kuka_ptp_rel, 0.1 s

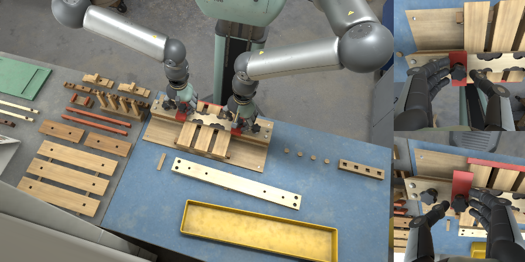R joints 97 30 -114 129 -70 -7 84, 369 -122 104, -1 0 -100, -21 98 0, 38, tips 0 -29 145, 23 27 147, 0 27 146, -23 27 146. L joints 110 18 -127 128 -55 -3 -84, 371 93 106, 1 0 -100, -12 -99 -1, 39, tips 0 29 145, 23 -27 147, 0 -28 147, -23 -27 146. Torso joints 843. Base. Camera 898 125 1064, -42 -15 -90, -29 96 -3

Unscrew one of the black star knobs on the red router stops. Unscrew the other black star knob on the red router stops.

R: PTP_REL {A1 -0.87, A2 0.18, A3 1.11, A4 -0.35, A5 -1.08, A6 0.28, A7 12.44}
R: GRIP(38.1)
L: PTP_REL {A1 0.54, A2 -0.38, A3 -0.60, A4 0.08, A5 0.82, A6 0.03, A7 -12.43}
L: GRIP(38.9)
